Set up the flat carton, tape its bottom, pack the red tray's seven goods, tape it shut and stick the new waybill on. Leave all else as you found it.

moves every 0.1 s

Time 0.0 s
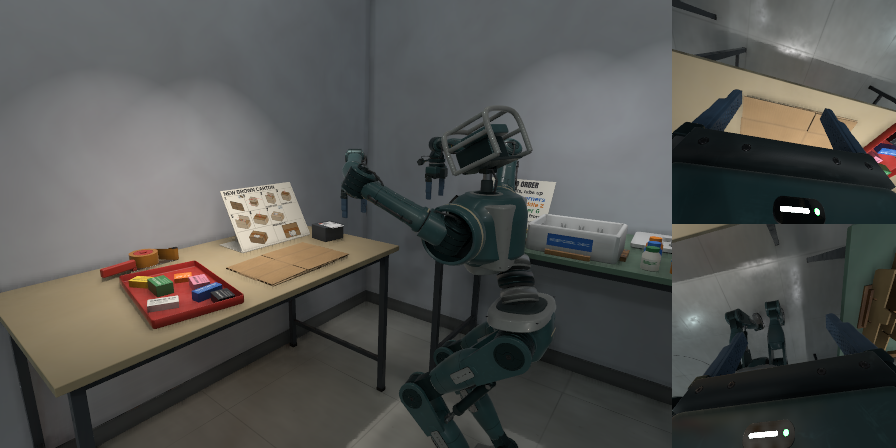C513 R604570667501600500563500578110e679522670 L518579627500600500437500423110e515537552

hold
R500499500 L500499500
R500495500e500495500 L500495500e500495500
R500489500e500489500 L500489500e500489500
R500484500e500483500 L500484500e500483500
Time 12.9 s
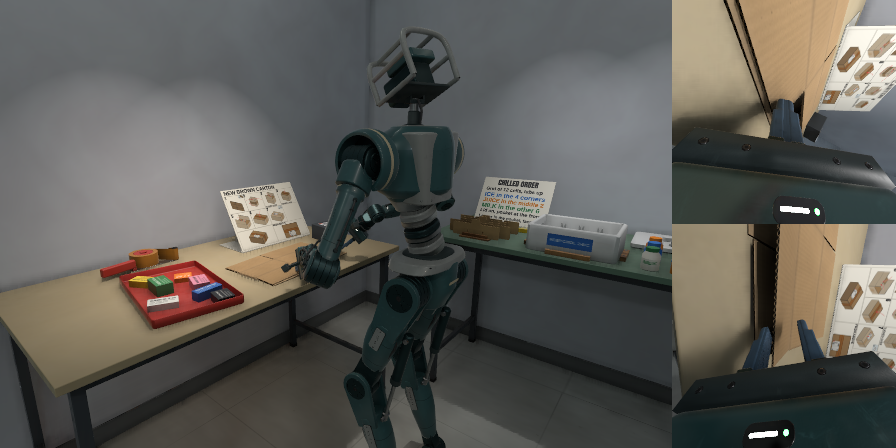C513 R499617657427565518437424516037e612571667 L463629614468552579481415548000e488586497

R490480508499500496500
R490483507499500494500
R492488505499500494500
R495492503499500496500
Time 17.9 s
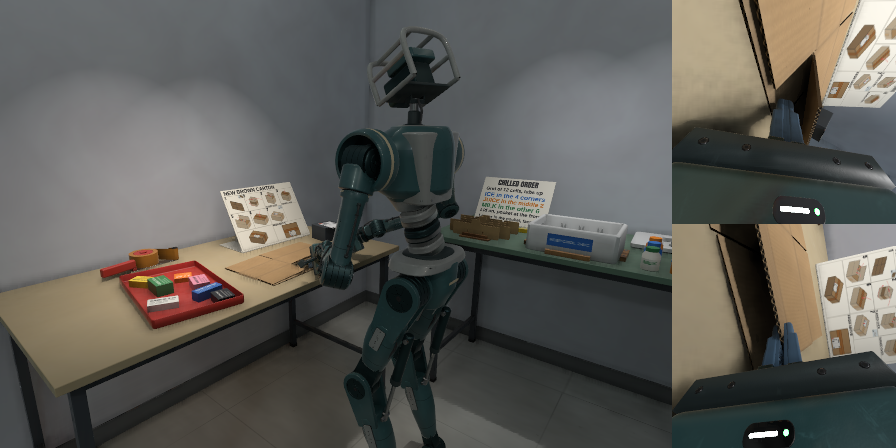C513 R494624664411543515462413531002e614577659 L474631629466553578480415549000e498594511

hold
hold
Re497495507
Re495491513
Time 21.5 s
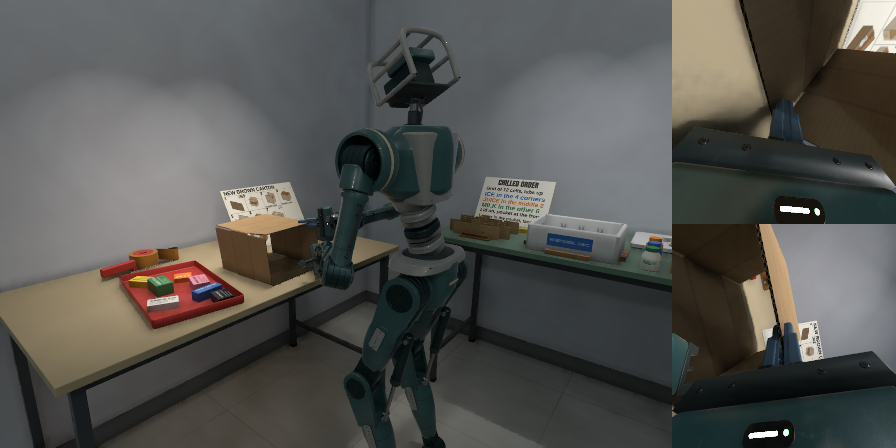C513 R463586623403511521490401508003e573576662 L474631629466553578480415549000e498594512

R495503496
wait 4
R499504501
hold
R499505501 L503503498
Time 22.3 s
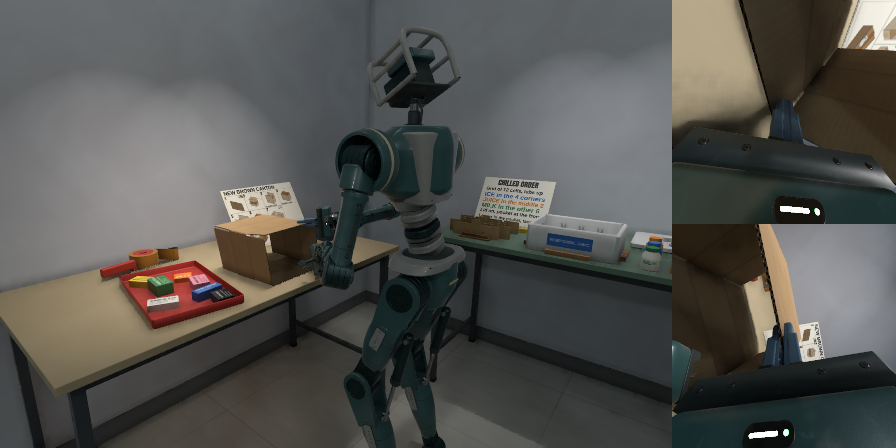C513 R463586622403511521490401509003e572576661 L474631629466553578480415549000e498594512

L504498494498502498500
L507491480495503497500
L506485464492503496500
L501485450487502494500
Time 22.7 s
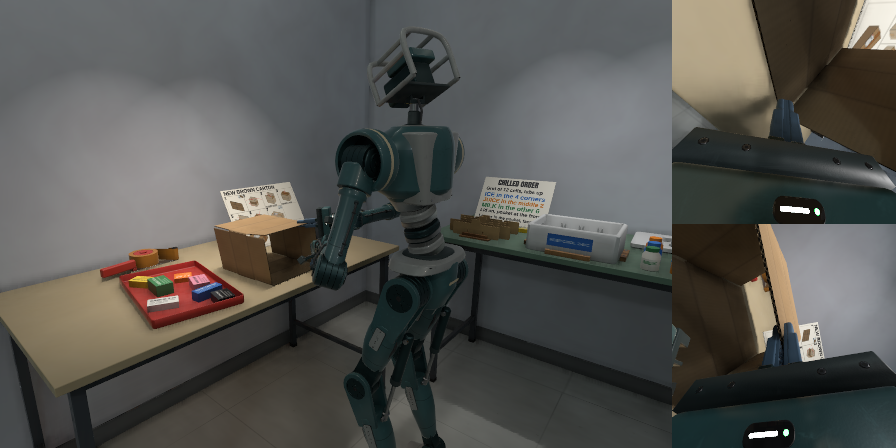C513 R462586623403511520491401509003e572577661 L476626619471561574478421557000e493591504

R499505500 L496488441482501492500
R496506497 L489488437479501492500
R492507492 L484485438478502492500e463462468
R487511484 L479480441479506493500e461454471
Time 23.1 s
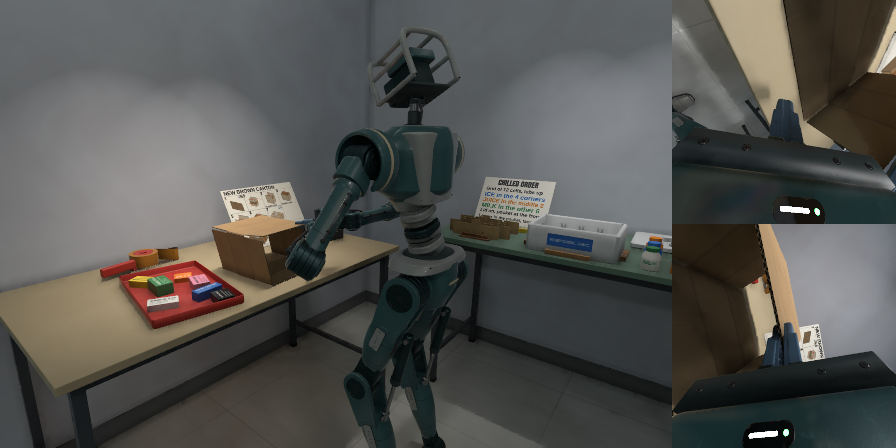C513 R460587620403511520491401509003e570577660 L471621593481583553473444578000e479577490

R482514478 L476475445481509493500
R480518475 L476473450483506492500
R481520475e478506476 L481473457484499491540
R482522477 L490474468486485489540
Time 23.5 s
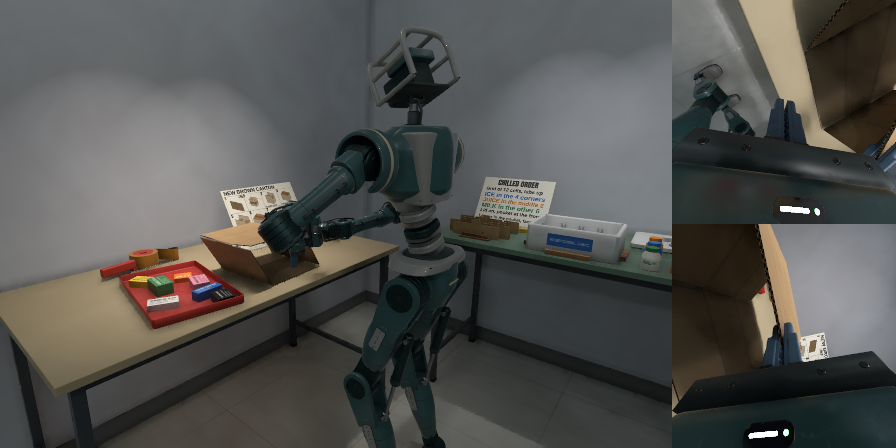C513 R452593609403511520491401509003e561580650 L462610573493595532471468590007e465556480

R484523480 L498475479487473488540
R487523482 L503474489489465488540
R489521484 L506472496491462490540
R492517489 L508469504493462491540e490517530
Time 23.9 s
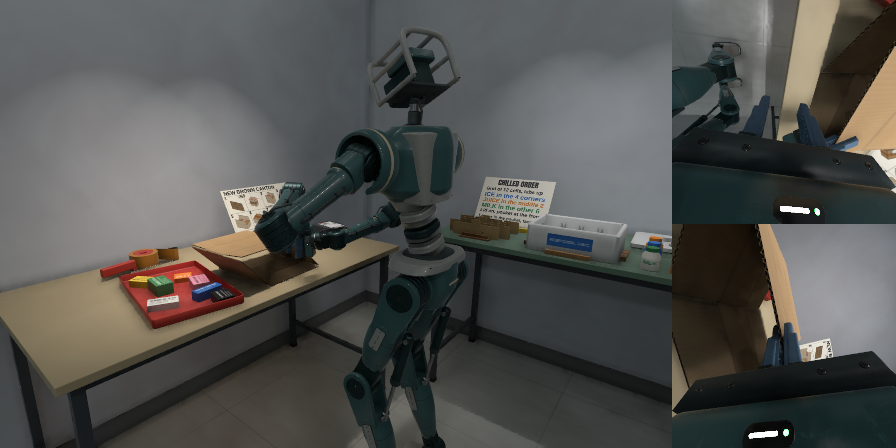C513 R446599603403509521492401508003e556582641 L464598568497599514426488567043e462558485

R495517492 L508467511495462492540e482506534
R497517495 L508465515496462494540e475495537
L509463516497462495540e473488538
R500515498 L509461515497462496540e473480537
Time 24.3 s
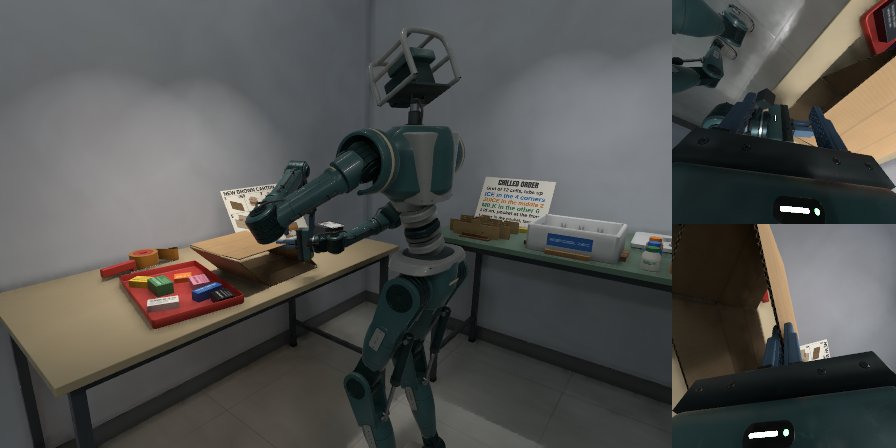C513 R445600601403506522495400506003e554583638 L469582574499600507402498518079e453557500

L509460514497461497535e473471536
L510460512498460497500e476464531
L511461510499459498500e479458527
L511461509499459498500e482453523
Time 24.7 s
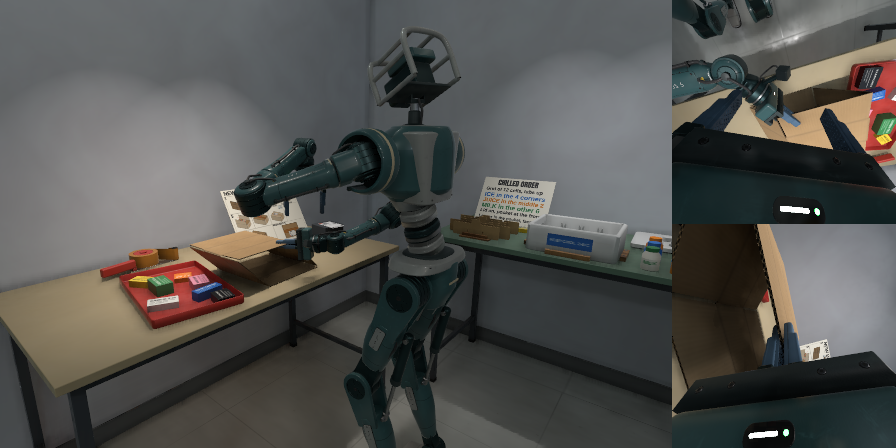C513 R445600601403506522495400506003e554583637 L474565579498600503408499461110e442542514

L511460509499458497500e486448519
L512459510500459497500e491444517
Re501500502 L512461510500461498500e495443514
L509470508499470498500e500453510
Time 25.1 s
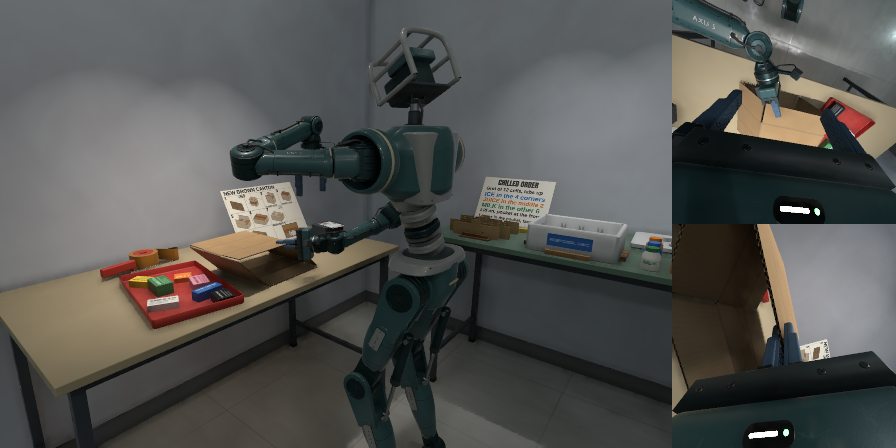C513 R445600601403506522495400506003e554583637 L479549582499600501444500417110e438519522

L505479506500480498500e502469505
L502490503500490499500e501485502
hold
hold
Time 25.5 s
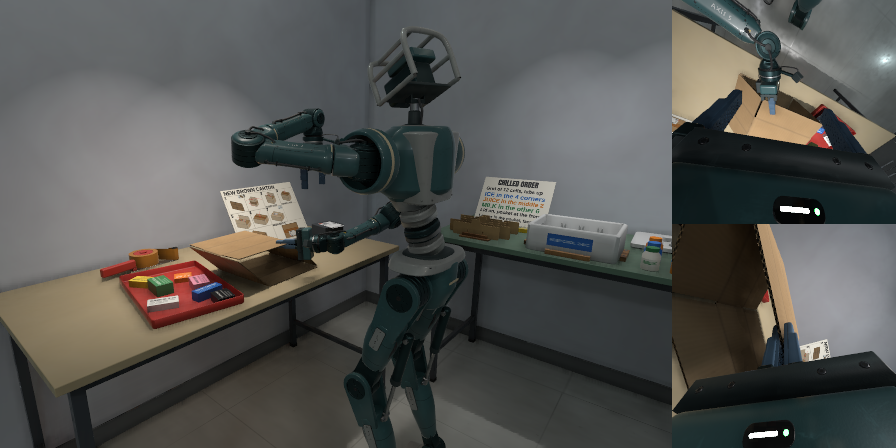C513 R445600601403507522495400506003e554583638 L481545583500600500456500410110e439511524

hold
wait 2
L496501501
hold
hold
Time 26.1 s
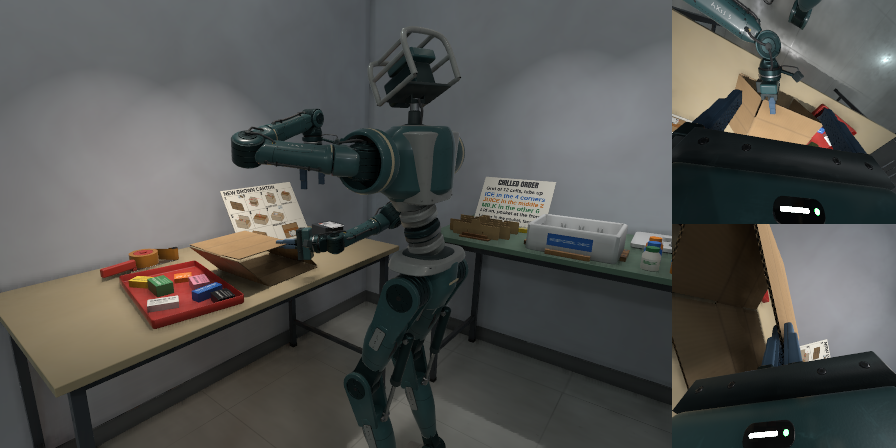C513 R445600601403507522495400506003e554583638 L480545583500600500455500411110e439511523

hold
R503509502
R507503507
R512491516
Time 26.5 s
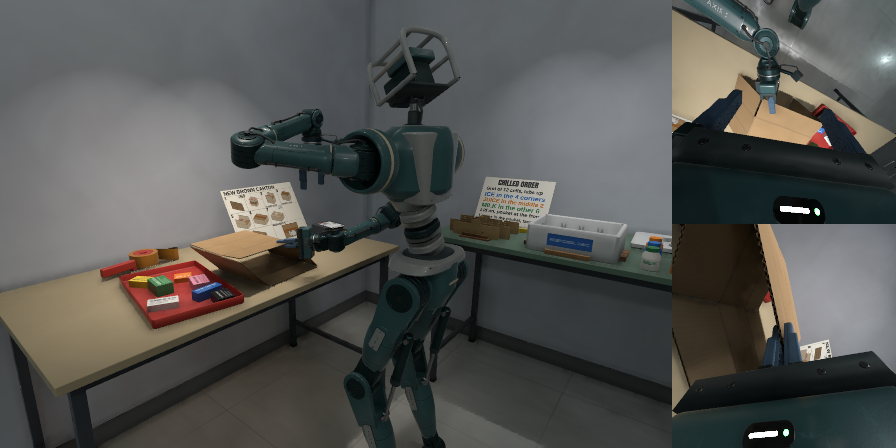C513 R446599602403509520492401508003e555582640 L480545583500600500455500411110e439511523

R517479524
R519468525e513489532
R518465525499500498500
R518462525496499496500
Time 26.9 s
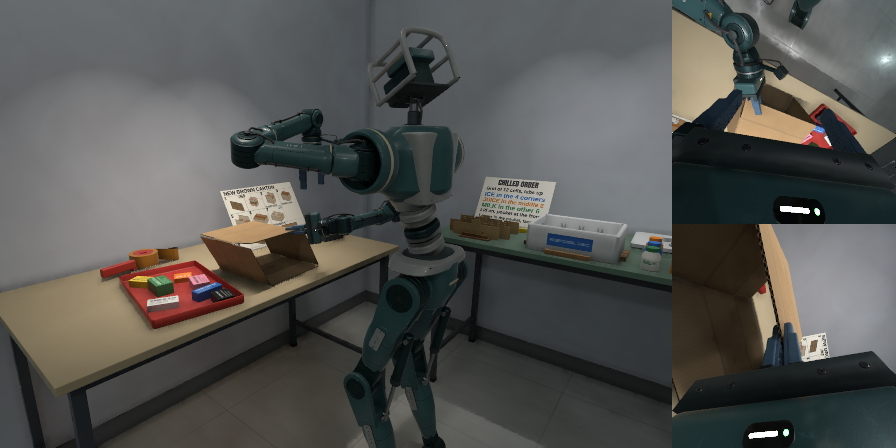C513 R454588612403515520487401510003e561578653 L480545583500600500455500411110e439511523

R518459527493499493500
R519458529491499489500
R519457529490498487500e506462539
R519459531489497486500
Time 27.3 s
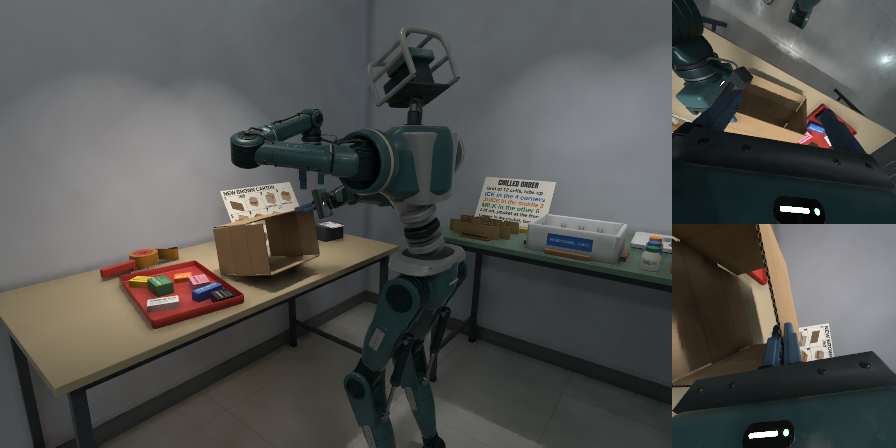C513 R462571623407533514471407521002e566566668 L480545583500600500455500411110e439511523

R520462534488497485500
R521466537487497483500
R521470539486497481500
R520475540486497480500
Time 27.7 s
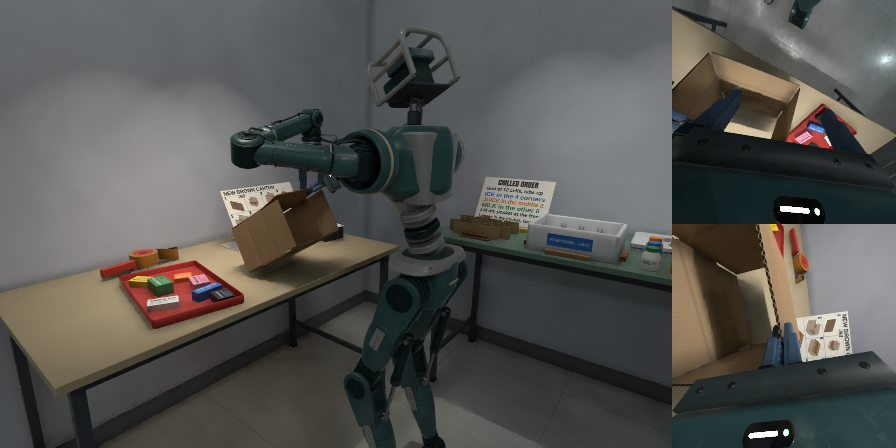C513 R471558638418557501446423535002e573547682 L480545583500600500455500411110e439511523

R520481540486498480500
R519487539486498480500
R519493539487497480500
R519500538487497480500
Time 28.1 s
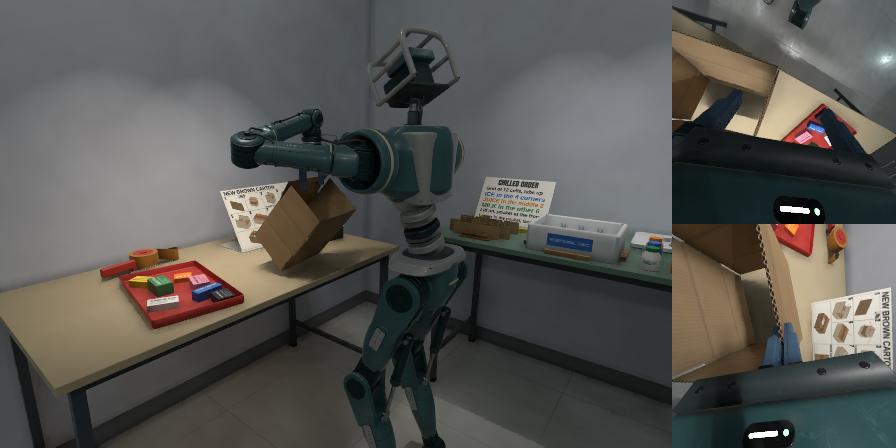C513 R480552655440578484425451545002e580535687 L480545583500600500455500411110e439511523

R519506536487497479500
R519513534488497479500
R520519532488497479500
R520525531489497478500
